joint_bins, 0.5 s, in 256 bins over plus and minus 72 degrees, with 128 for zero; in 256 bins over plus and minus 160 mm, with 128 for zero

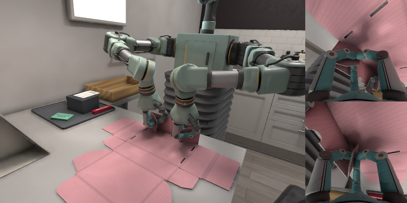R joints 94 14 -106 91 -98 90 -83, 439 -11 43, -26 5 -97, 60 -78 -20, 1, tips 0 -14 133, 7 1 133, -2 3 133. L joints 85 32 -93 100 -114 106 25, 440 130 43, -26 -5 -96, 96 -15 -25, 1, tips 0 6 133, 6 -2 133, -7 -12 131. Torso joints 327. Base. Camera 978 379 381, -76 -56 -34, -61 79 5

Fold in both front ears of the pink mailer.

128 128 128 128 128 128 128 8 128 128 128 128 128 128 128 128 128 128 128 128 128 128 128 128 0 128 136 134 137 122 136 120 123 135 128 128 128 128
